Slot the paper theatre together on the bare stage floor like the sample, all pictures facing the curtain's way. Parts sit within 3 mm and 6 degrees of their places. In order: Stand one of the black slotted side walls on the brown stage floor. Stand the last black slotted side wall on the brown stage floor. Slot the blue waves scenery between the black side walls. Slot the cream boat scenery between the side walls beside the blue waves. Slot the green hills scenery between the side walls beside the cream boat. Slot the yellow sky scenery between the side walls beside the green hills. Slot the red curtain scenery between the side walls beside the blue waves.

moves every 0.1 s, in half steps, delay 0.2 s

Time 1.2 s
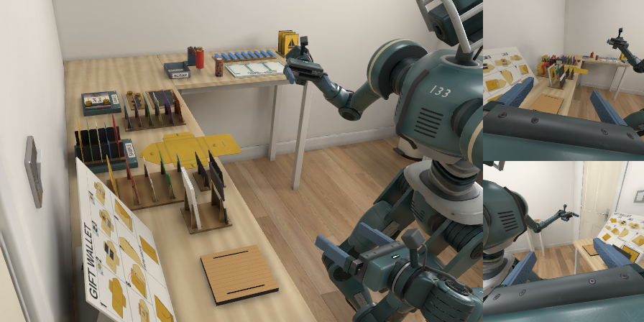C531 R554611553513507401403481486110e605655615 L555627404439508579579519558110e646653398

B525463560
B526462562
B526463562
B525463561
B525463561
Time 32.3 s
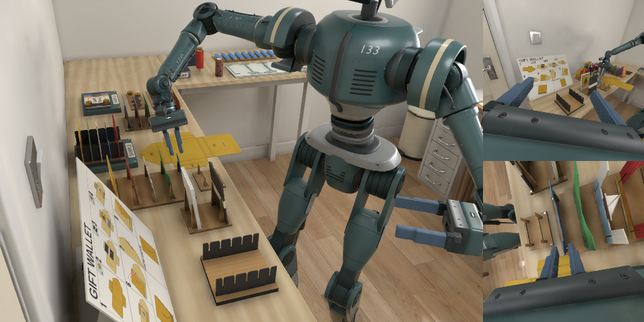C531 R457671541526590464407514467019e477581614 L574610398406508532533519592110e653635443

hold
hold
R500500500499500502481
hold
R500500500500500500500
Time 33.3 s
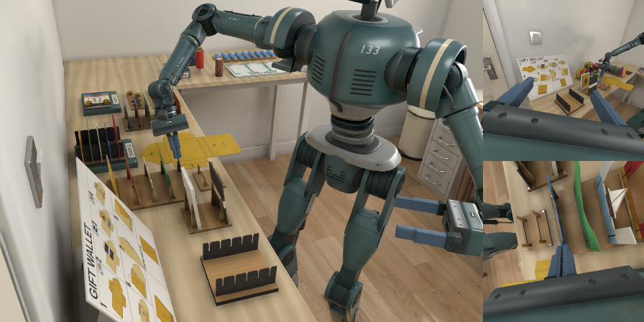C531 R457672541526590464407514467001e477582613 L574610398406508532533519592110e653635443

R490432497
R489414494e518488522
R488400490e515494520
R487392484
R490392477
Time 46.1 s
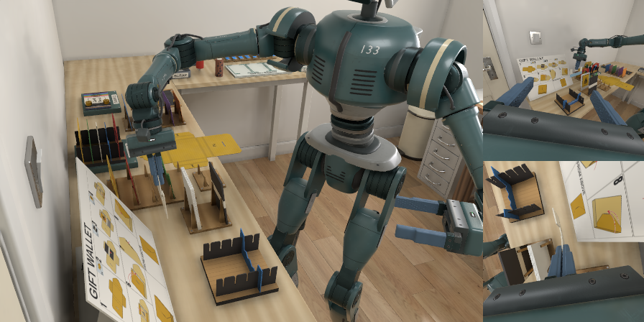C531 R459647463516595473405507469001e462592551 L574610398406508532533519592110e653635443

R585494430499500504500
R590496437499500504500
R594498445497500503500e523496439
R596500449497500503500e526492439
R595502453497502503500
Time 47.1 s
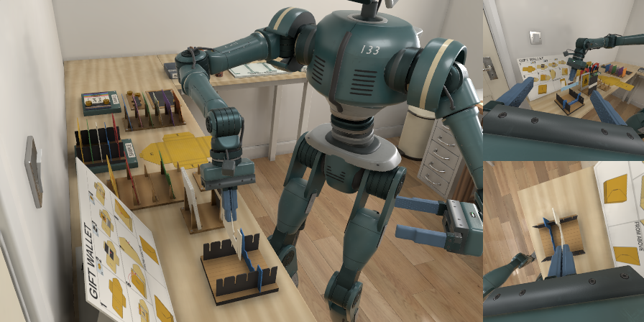C531 R504648433510595470405500470001e475593520 L574610398406508532533519592110e653635443

hold
hold
hold
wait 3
R503518500
R504536501
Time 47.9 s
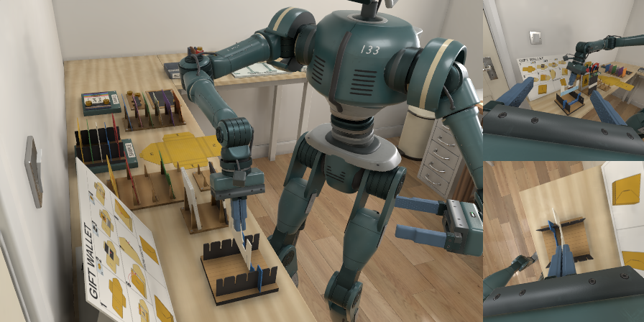C531 R506652433509595470405500470001e475594519 L574610398406508532533519592110e653635443

R503544503
R500538500
R500534500
R500528500
R500516500
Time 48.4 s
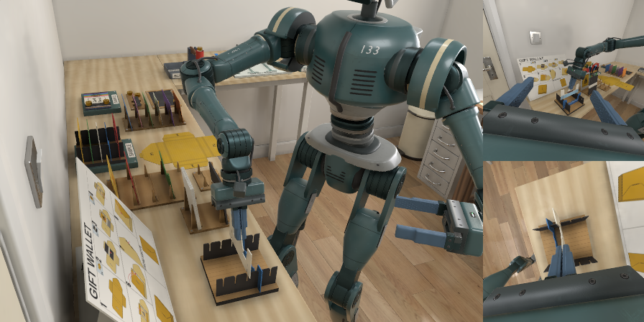C531 R507661433509595470405500470001e477599519 L574610398406508532533519592110e653635443

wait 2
R500500500
hold
R500504500
R500510500
R500518500
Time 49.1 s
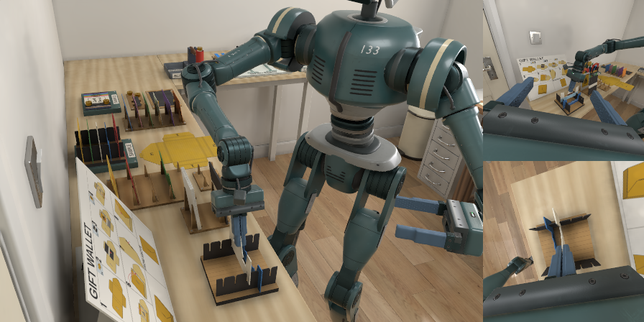C531 R507663433509595470405500470001e477600519 L574610398406508532533519592110e653635443

R500522500
R500526500
R500528500
R500524500
R500516500
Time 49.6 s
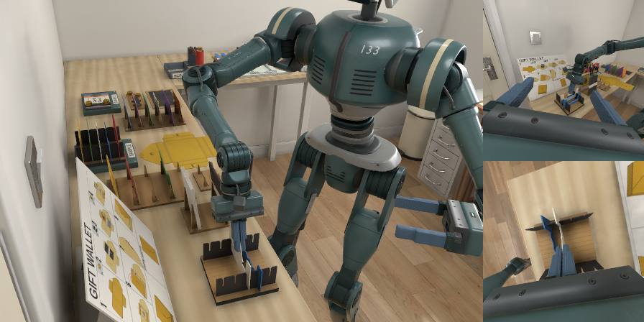C531 R506669433509595470405500470001e478603519 L574610398406508532533519592110e653635443

hold
hold
hold
R500500500500500500513
hold
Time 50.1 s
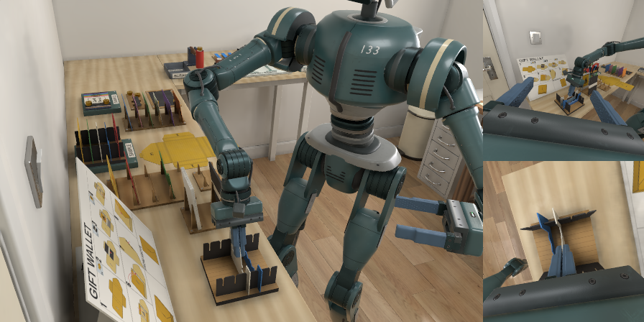C531 R507672433509595470405500470001e479604519 L574610398406508532533519592110e653635443

hold
hold
hold
hold
R500482500
R500460503
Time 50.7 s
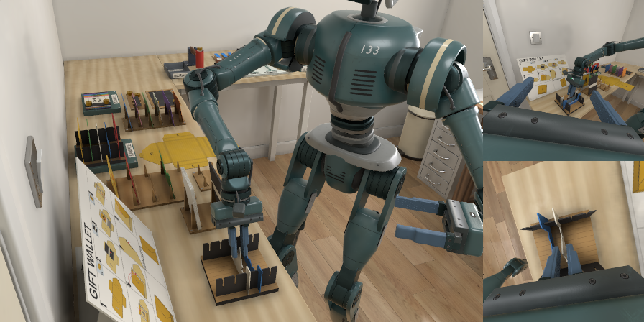C531 R507671433509595470405500470014e479604519 L574610398406508532533519592110e653635443

R497434510
R495422525498500499500
R490422551497500497500
R487434577497500497505
R484452595497500495500
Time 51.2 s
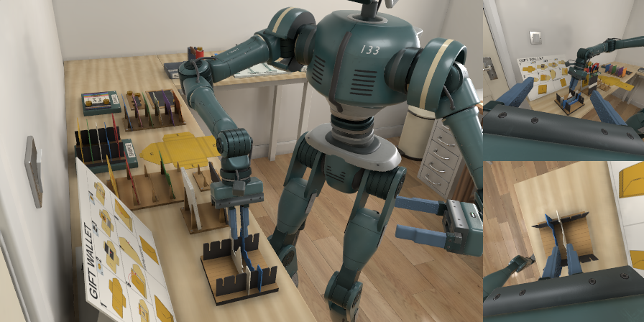C531 R505654440510594469405500470014e472597525 L574610398406508532533519592110e653635443

R482464601497500495500
R477474605497498495500
R474478605497498495500
R468482606498500493500
R464486605498500493500
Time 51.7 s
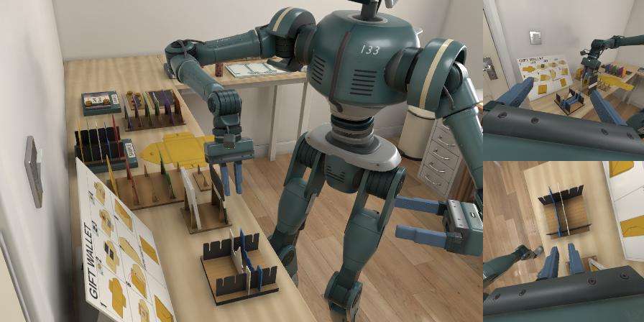C531 R500646464514593465405503470019e462593552 L574610398406508532533519592110e653635443

R458490603498498493500e499478628
R453494599497498495500
R446496595497498495500
R442502594497500495500
R437506588497500495500
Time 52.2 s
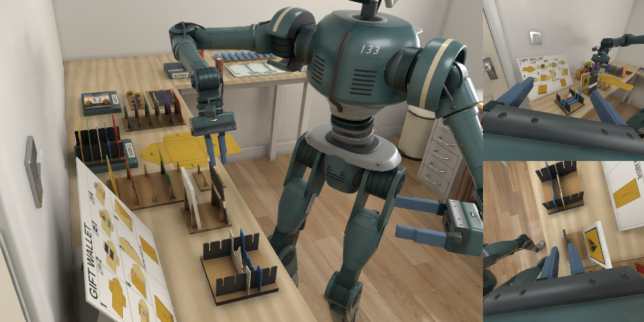C531 R489643491519591462405506469019e463588585 L574610398406508532533519592110e653635443

R432510584497498495500
R427512580495498493500
R424516578497500495500
R421520572497500495500
R417524567497498495500
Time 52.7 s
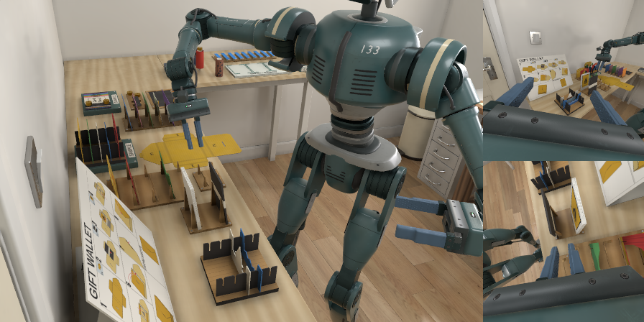C531 R471645513523588459406510468019e473583608 L574610398406508532533519592110e653635443

R417528564497498495500
R417532561498500496500
R426540553498500496500
R438544545497498497500
R462542531
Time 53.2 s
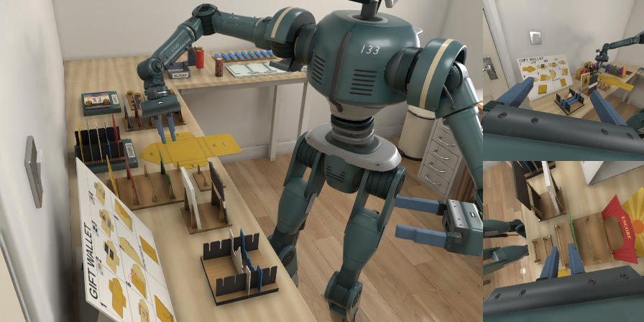C531 R448655531528585456407514467019e476582612 L574610398406508532533519592110e653635443

R482534519500500500500
R495520506
hold
hold
R500500500
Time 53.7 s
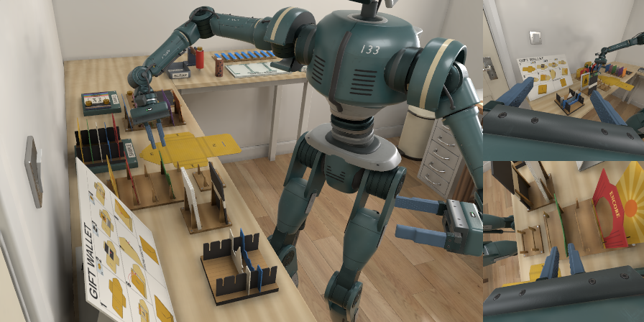C531 R444660534529585456407514467019e474583610 L574610398406508532533519592110e653635444

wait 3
R502512501
R502526501
R503532500500502500500
R503532500
R504530501
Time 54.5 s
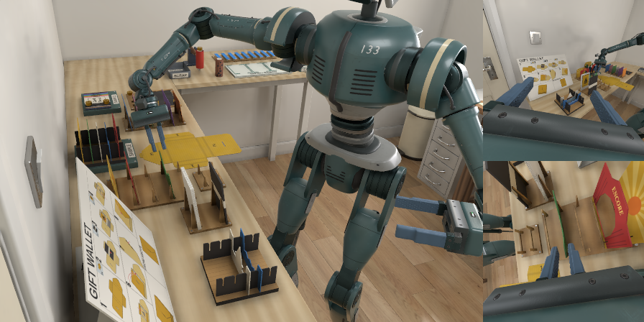C531 R444665534528585455407514467019e474584609 L574610398406508532533519592110e653635443

R504526501
R502514501
R500506503
hold
R500500500500500500481
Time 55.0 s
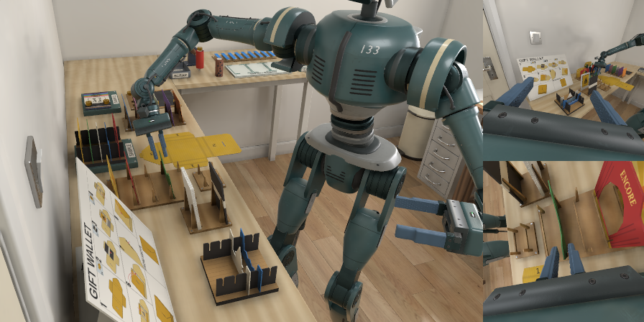C531 R445670535528585455406514467019e473585608 L574610398406508532533519592110e653635443

hold
hold
hold
hold
R500500500
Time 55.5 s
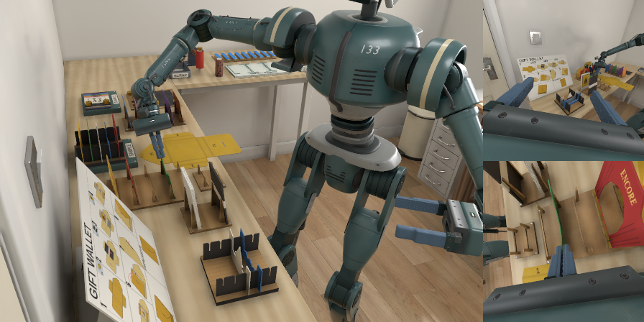C531 R445670535528585455407514467001e473585608 L574610398406508532533519592110e653635443

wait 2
R497482500
R494462498
R491436495
R489420488
R485422462499500502500
R484436428
